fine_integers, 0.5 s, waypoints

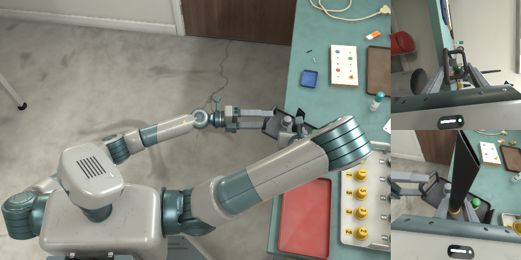R 442 -582 945, 70 -13 -70, -19 -98 0, 35. L 500 -492 926, -4 -100 -3, 0 -3 100, 71. Camera -264 -326 2213, 49 7 -87, 0 -100 -8
44214,-58246,94465,28254,-2680,11780,3521,50022,-49197,92587,16049,-302,-272,7145

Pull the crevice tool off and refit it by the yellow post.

44186,-58316,92161,28280,-2694,11724,2525,50049,-49344,92337,16680,-386,-416,6141
